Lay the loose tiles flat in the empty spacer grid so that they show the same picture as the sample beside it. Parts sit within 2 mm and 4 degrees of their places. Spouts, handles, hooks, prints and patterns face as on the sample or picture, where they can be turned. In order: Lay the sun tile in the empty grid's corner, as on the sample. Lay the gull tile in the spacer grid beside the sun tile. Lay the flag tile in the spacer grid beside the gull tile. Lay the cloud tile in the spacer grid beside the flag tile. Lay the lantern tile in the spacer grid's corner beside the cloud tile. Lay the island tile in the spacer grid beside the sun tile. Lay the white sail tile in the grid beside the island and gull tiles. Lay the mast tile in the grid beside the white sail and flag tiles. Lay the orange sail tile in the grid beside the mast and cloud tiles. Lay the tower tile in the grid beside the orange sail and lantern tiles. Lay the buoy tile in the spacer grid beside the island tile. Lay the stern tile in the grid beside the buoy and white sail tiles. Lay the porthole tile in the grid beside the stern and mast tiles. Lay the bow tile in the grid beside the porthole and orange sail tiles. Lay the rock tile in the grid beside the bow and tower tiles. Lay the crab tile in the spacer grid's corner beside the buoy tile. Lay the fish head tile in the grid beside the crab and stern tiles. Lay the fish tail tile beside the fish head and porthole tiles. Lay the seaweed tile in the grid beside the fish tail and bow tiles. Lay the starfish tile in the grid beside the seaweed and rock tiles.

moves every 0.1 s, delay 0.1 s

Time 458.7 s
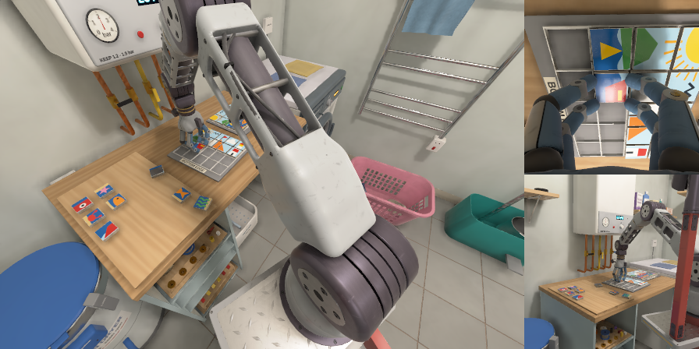C548 R434627403500600500550500586035t518474646i518525647m482525647r482475646e481511341

R498489497i500503500
R496486490m500502500
R491486479
R484488467500501500500
R476491456500502500500
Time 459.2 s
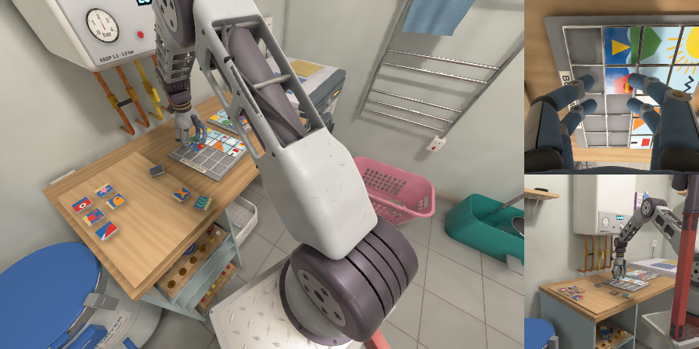C548 R432621398500600500550500586042t518471646i518529647m482529647r482471646e481506337

R471494449
R467497448500501500500
R464499450499502500500
R462500452499502500500
R460501455500502500500
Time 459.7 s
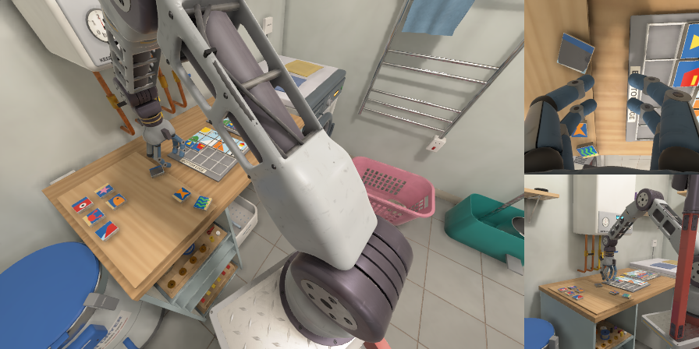C548 R416618372500600500553500585042t518471646i518529647m482529647r482471646e474500322

R457500457500502500500
R455500460
R452501463499502501500
R450502466
R448502468500502500500
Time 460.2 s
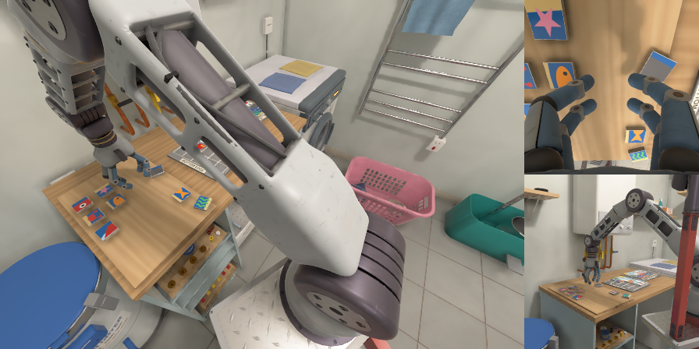C548 R390618347500600500556500583042t518471646i518529647m482529647r482471646e458506309

R445503470
R446506475500501501500
R451508480500502501500
R461508485
R474507490
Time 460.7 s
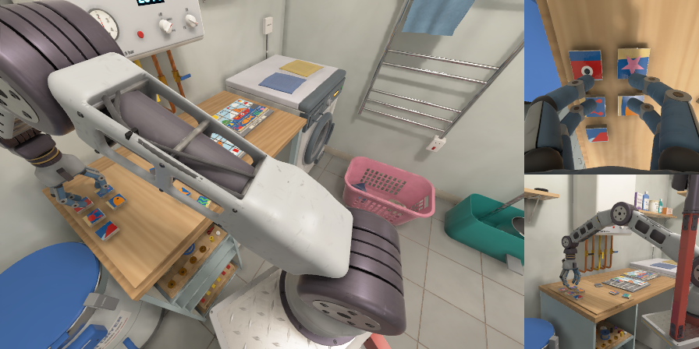C548 R362621333501600500559500581042t518471646i518529647m482529647r482471646e443525303

R486504495
hold
R499501500
R500500501
hold
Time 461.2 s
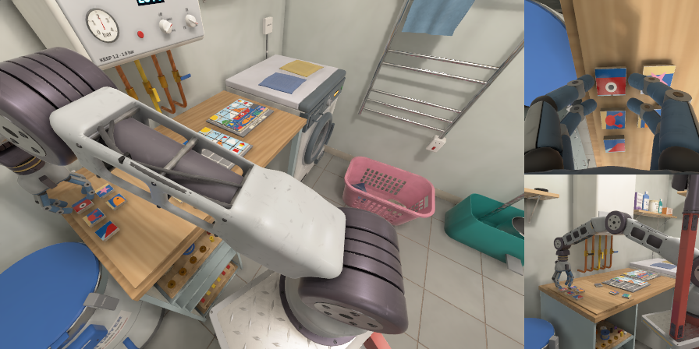C548 R356623331500600500559500581042t518471646i518529647m482529647r482471646e441529302

R500503500
R499509500500499500500
R499512500i500499500m500499500r500501500
R499510500t500504499i500493499m500493499r500506499
R500506500t500501500i500498500m500499500r500501500
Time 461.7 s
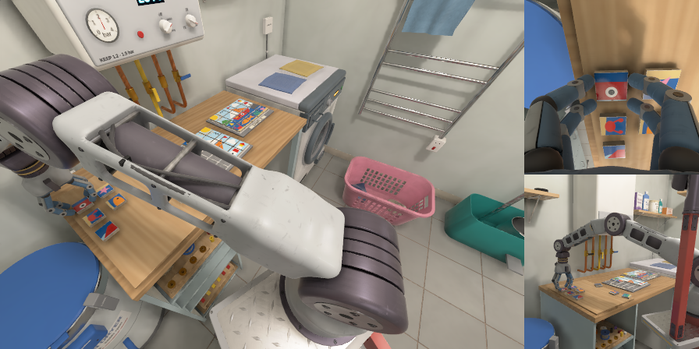C548 R356627331500600500558500581040t518472646i518527647m482528647r482472646e440531303

Rt500502500i500497500m500497500r500503500
Rt500500501i500502501m500502501r500499501
Ri500499500m500499500r500501500
Rt500504500i500495500m500495500r500504500
Rt500505500r500505500
Rt500501500i500495500m500495500
Rt500498500i500495500m500495500r500505500
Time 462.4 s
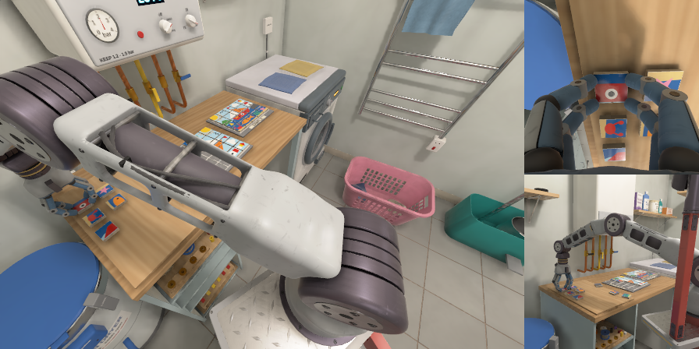C548 R356627331500600500558500581031t518477647i518523647m482523647r482476647e440531303

Rt500501499i500498499m500498499r500502499
Rt500507498i500491497m500492497r500508497
Rt500512497i500485495m500485495r500515495
Rt500512497i500482494m500482494r500518494
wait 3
R500497499
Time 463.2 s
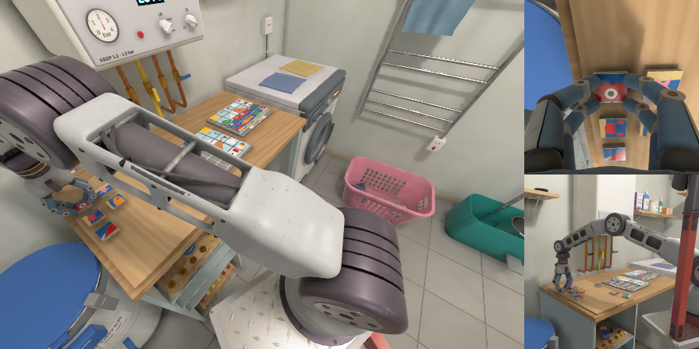C548 R356627331500600500558500581028t518478646i518523647m482523647r482475646e440531303

R501491500
R506484503500497500500
R513481507500493500500
R526482513500488500500
R538486519500482500500
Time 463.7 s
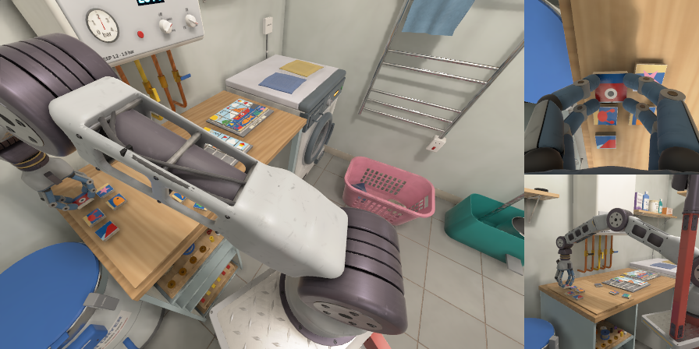C548 R362620334500600500549500587028t518478646i518522647m482523647r482475646e445522304

R549490525500477499500
R554495529500474499500
R555498532499473499500
R554499533499473500500
R553499534500473500500
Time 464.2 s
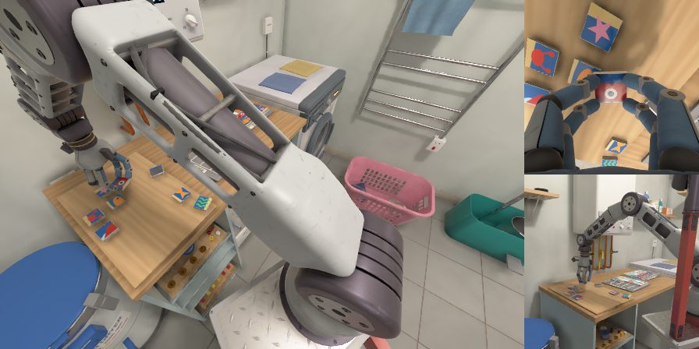C548 R391617350500600499504501600028t518478646i518522647m482523647r482475646e461505311

R552499536500472499500
R550500538500472499500
R550500539500473499500
R549500540500473499500
R548502541500472500500
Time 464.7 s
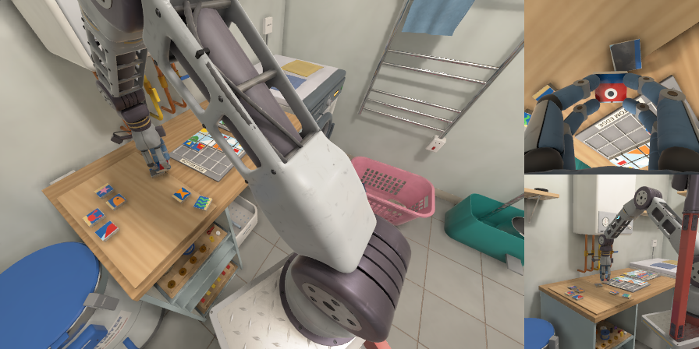C548 R418617371500600500454500589028t518478646i518522647m482523647r482475646e475498321

R546504543500472500500
R545506544500473499500
R540508541500476499500
R534509535500479500500
R523509525501485500500
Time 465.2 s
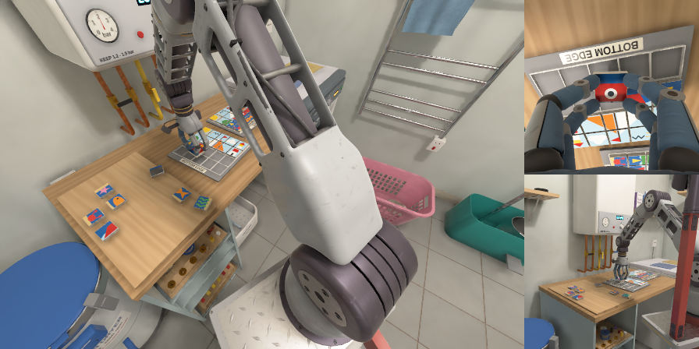C548 R439620392500600499421500561028t518478646i518522647m482523647r482475646e484499332

R514507516501491499500
R506503507
R502501502500499500500
hold
hold
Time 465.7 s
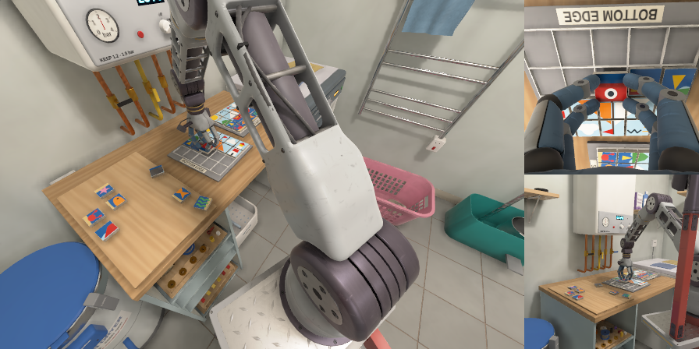C548 R445622398500600500414500551028t518478646i518522647m482523647r482475646e487502337

R499505500500501500500
R499511501
R499512501500501500500
R500507501
R500503500
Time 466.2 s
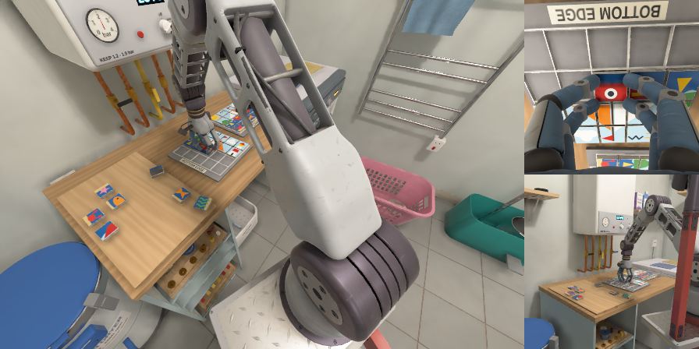C548 R444626398500600500415500552028t518478646i518522647m482523647r482475646e486504338

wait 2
Rt500510497i500484495m500484495r500517495
Rt500505498i500491497m500491497r500510497
Rt500499499i500500499m500500499r500502499
Rt500496500i500503500m500503500r500499500
Ri500504500
Rm500503500
